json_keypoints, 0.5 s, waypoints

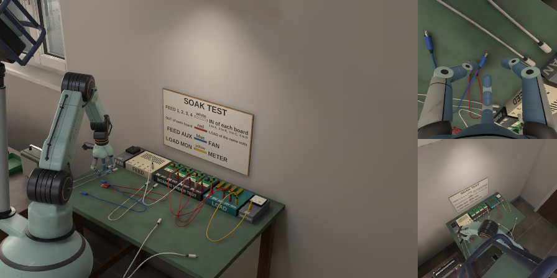R 421 251 59, 0 0 -100, 99 -14 0, 37, tips 0 -28 147, 32 19 150, -12 7 146. Base. Camera -760 -1142 1131, 74 51 -45, 58 -81 3
{"arm": {"points": [420.0, 251.4, 178.9, 392.4, 255.2, 58.8, 448.7, 247.6, 59.0], "thumb": [0.0, -28.5, 146.5], "index": [32.1, 18.7, 149.8], "middle": [-11.7, 6.9, 146.4]}, "base": [0.0, 0.0, 0.000]}

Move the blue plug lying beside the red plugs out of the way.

{"arm": {"points": [420.0, 251.4, 178.9, 399.6, 254.3, 58.8, 441.5, 248.5, 59.0], "thumb": [0.0, -27.9, 146.5], "index": [12.5, 7.2, 146.9], "middle": [-12.1, 6.3, 146.4]}, "base": [0.0, -0.1, 0.000]}
